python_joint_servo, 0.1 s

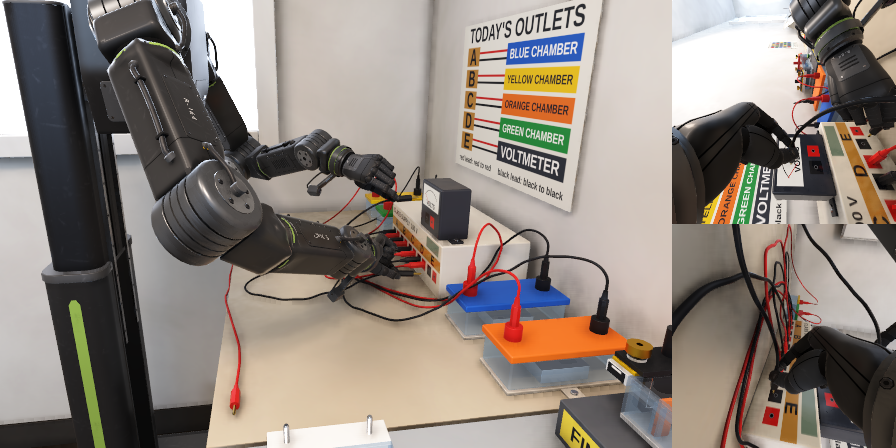R joints 21 45 -64 96 -5 1 -13, 483 -98 43, 80 16 -57, -7 98 18, 0, tips 17 31 104, 14 48 105, 6 37 56, -8 34 50, -18 34 46. L joints 19 22 -53 114 3 -34 -23, 487 -54 186, 80 -14 -58, -9 93 -35, 0, tips 16 -30 105, 15 -47 104, 5 -37 57, -8 -35 50, -18 -34 46. Torso joints 820. Base. Camera 234 -935 410, 15 94 -30, 99 -15 0
right.servo_j([0.374, 0.784, -1.120, 1.669, -0.087, 0.022, -0.222])
right.gripper.move(0.000)
right.move_thumb(0.017, 0.031, 0.104)
right.move_index(0.014, 0.048, 0.105)
right.move_middle(0.006, 0.037, 0.056)
right.move_ring(-0.008, 0.034, 0.050)
right.move_little(-0.018, 0.034, 0.046)
left.servo_j([0.334, 0.389, -0.920, 1.983, 0.044, -0.589, -0.394])
left.gripper.move(0.000)
left.move_thumb(0.016, -0.030, 0.105)
left.move_index(0.015, -0.047, 0.104)
left.move_middle(0.005, -0.037, 0.057)
left.move_ring(-0.008, -0.035, 0.050)
left.move_little(-0.018, -0.034, 0.046)
torso.move(0.820)
base.move(0.000, 0.000, 0.000)

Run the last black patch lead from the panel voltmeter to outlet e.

right.servo_j([0.408, 0.790, -1.152, 1.640, -0.095, 0.079, -0.227])
right.move_thumb(0.018, 0.037, 0.102)
right.move_index(0.015, 0.042, 0.103)
right.move_ring(-0.008, 0.035, 0.050)
left.servo_j([0.349, 0.412, -0.945, 1.928, 0.074, -0.501, -0.407])
left.move_thumb(0.016, -0.036, 0.103)
left.move_index(0.016, -0.042, 0.102)
left.move_little(-0.017, -0.034, 0.046)
